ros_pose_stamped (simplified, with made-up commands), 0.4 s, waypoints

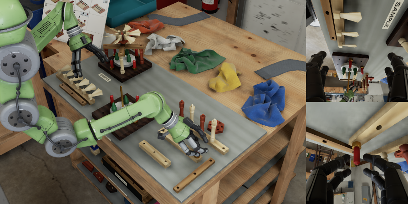R 527 -458 941, 44 -52 -73, 76 65 0, 26, tips 19 -22 146, 18 21 146, -18 22 147, -18 -22 146. L 492 140 1008, 4 -50 -87, 100 9 0, 126, tips 18 74 147, 18 -74 147, -18 -74 147, -18 74 147. Base. Camera -177 -999 1885, 51 57 -64, 73 -68 -2
right_pose: {position: {x: 0.5266, y: -0.4580, z: 0.9407}, orientation: {x: 0.392, y: 0.844, z: -0.153, w: 0.331}}
right_gripper: {position: 0.0263}
right_thumb: {thumb_x: 0.0186, thumb_y: -0.0216, thumb_z: 0.1464}
right_index: {index_x: 0.0184, index_y: 0.0207, index_z: 0.1462}
right_middle: {middle_x: -0.0184, middle_y: 0.0216, middle_z: 0.1468}
right_ring: {ring_x: -0.0184, ring_y: -0.0216, ring_z: 0.1465}
left_pose: {position: {x: 0.4925, y: 0.1401, z: 1.0076}, orientation: {x: 0.653, y: 0.712, z: -0.175, w: 0.191}}
left_gripper: {position: 0.1261}
left_thumb: {thumb_x: 0.0184, thumb_y: 0.0739, thumb_z: 0.1466}
left_index: {index_x: 0.0184, index_y: -0.0741, index_z: 0.1465}
left_middle: {middle_x: -0.0184, middle_y: -0.0741, middle_z: 0.1465}
left_ring: {ring_x: -0.0184, ring_y: 0.0740, ring_z: 0.1466}
base: {forward: 0.0000, left: 0.0000, turn_left: 0.000}

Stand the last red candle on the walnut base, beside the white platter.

right_pose: {position: {x: 0.5262, y: -0.4582, z: 0.9361}, orientation: {x: 0.392, y: 0.844, z: -0.153, w: 0.332}}
right_thumb: {thumb_x: 0.0185, thumb_y: -0.0206, thumb_z: 0.1464}
right_index: {index_x: 0.0184, index_y: 0.0199, index_z: 0.1462}
right_middle: {middle_x: -0.0184, middle_y: 0.0202, middle_z: 0.1463}
right_ring: {ring_x: -0.0184, ring_y: -0.0211, ring_z: 0.1465}
left_pose: {position: {x: 0.4922, y: 0.1399, z: 1.0077}, orientation: {x: 0.653, y: 0.712, z: -0.175, w: 0.191}}
left_thumb: {thumb_x: 0.0184, thumb_y: 0.0740, thumb_z: 0.1466}
left_ring: {ring_x: -0.0184, ring_y: 0.0741, ring_z: 0.1465}
base: {forward: 0.0001, left: 0.0000, turn_left: 0.000}
